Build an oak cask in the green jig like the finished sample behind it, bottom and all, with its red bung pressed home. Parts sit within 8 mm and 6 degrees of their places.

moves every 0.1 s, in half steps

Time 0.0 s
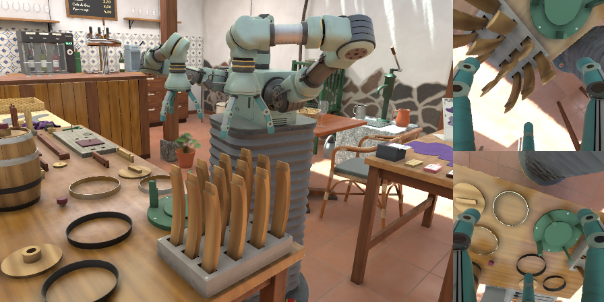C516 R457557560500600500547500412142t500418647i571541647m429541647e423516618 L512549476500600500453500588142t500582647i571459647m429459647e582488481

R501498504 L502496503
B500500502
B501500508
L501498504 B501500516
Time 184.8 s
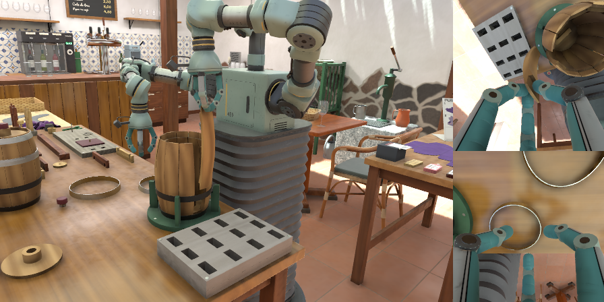C516 R421594564501600500481500598051t500466646i529517647m471516647e400524629 L489537485508599492426511566004t500515646i505496644m495496645e549482465

L495498521
hold
hold
hold
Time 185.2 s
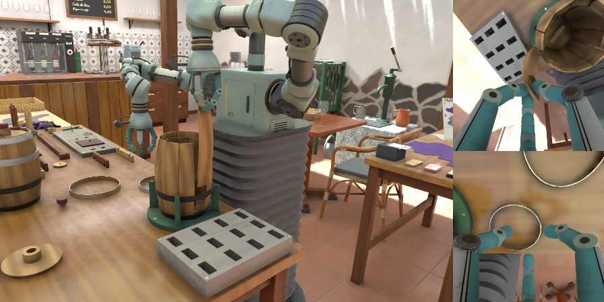C516 R421594564501600500481500598051t500466646i529517647m471516647e400524629 L487537489507599492435511575004t500515646i505496644m495496645e547482465

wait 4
L503498500
hold
hold
L494498513498500499500
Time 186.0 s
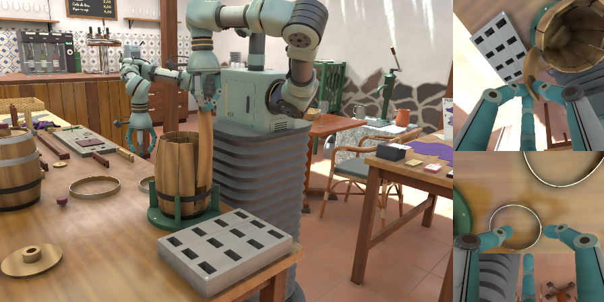C516 R421594564501600500481500598051t500466646i529517647m471516647e400524629 L487537488507599492434511575004t500515646i505496644m495496645e547482465

L484500523500502497500
L479510527
L481524523
L490544515498500499500
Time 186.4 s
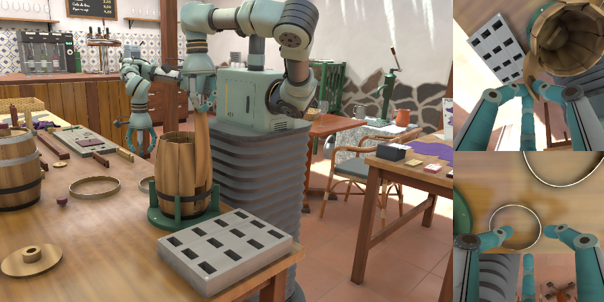C516 R421594564501600500481500598051t500466646i529517647m471516647e400524629 L483540492508599491435512575004t500515646i505496644m495496645e542482466

L496562509
L499574504
L499578504
L499574504
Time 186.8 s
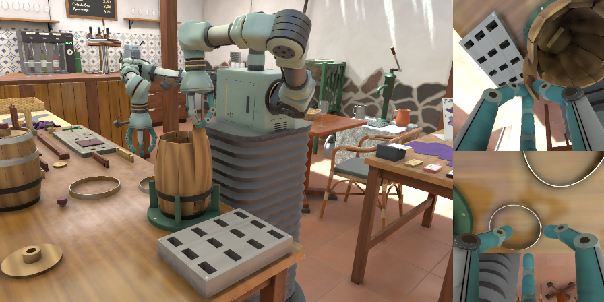C516 R421594564501600500481500598051t500466646i529517647m471516647e400524629 L483552493509599491435513575004t500515647i505496644m495496645e538488463

L500568507500500500500
L500556507
L501548506
L500540503498500499500
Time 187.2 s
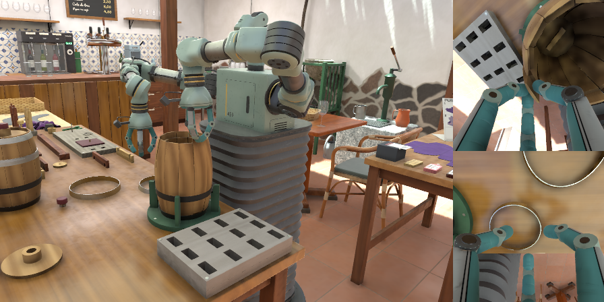C516 R421594564501600500481500598051t500466646i529517647m471516647e400524630 L482562494509599491435513575004t500515646i505496644m495496645e535494460

L500534503
L502522501
hold
hold
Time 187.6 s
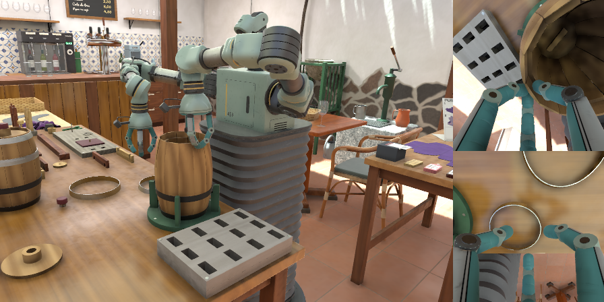C516 R421594564501600500481500598051t500466646i529517647m471516647e400524630 L482566494509599490435513575004t500515646i505495644m495495645e533497459

L504498501
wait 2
R503462500 Lt500481489i482512486m518512485
R503424500 L502494501t500492495i495505495m505505494
R503386500 L502470501t500504499i510496501m490496500
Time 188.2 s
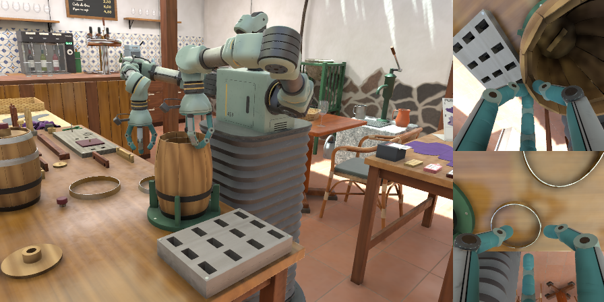C516 R421590564500600500481500598051t500466646i529517647m471516647e401521630 L482566494509599490435513575004t500516646i505495644m494495645e533497459

R503370502 L502444501t500509500i516492502m484492502
R503360502 L502446501t500510501
R503360502 Lt500506501
R503378500 Li504498501
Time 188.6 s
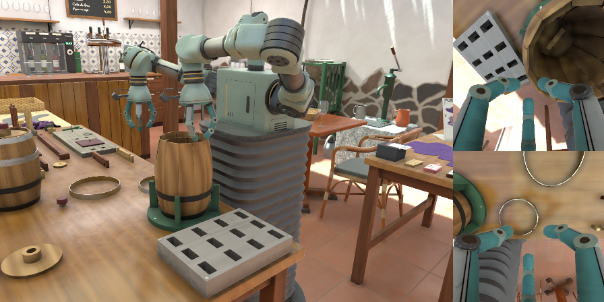C516 R421567564500600500481500598051t500466646i529517647m471517647e404509632 L482559494509599490435514575031t500525646i520488646m480488646e534493461

R503402500 L503496500
R503440500
R503470500
hold
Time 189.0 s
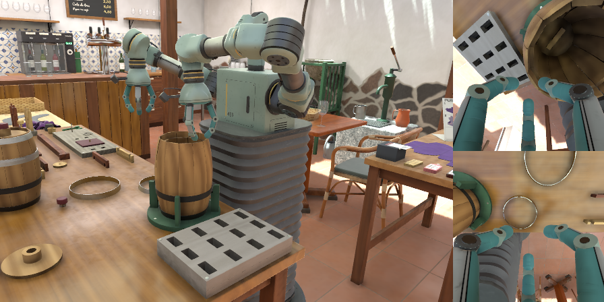C516 R421555564501600500481500598051t500466646i529517647m471517647e406502632 L482559494510599490435514575034t500525647i521488646m479488647e534493461

hold
hold
B500500503
B498500513
B496501528
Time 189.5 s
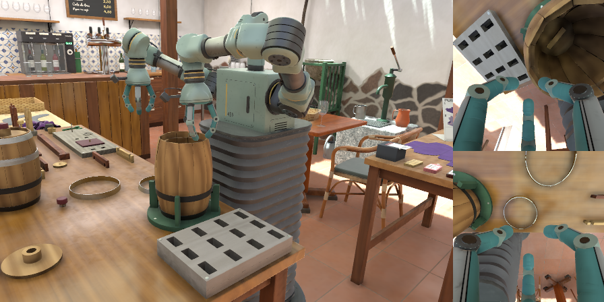C516 R421555562501600500480500598051t500466646i529517647m471517647e406502630 L483559494510599490434514574034t500525647i521488647m479488647e536493462

B494502543
B493502555
B491502564
B490502570
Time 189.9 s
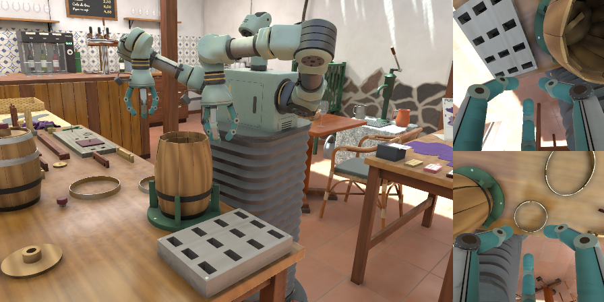C516 R428554549501600500467500595051t500466646i529517647m471517647e403502612 L497559489511599492425514565034t500525647i521488647m479488647e558493465

B490502574
R503496503 B490502574
B490502570
B491502562
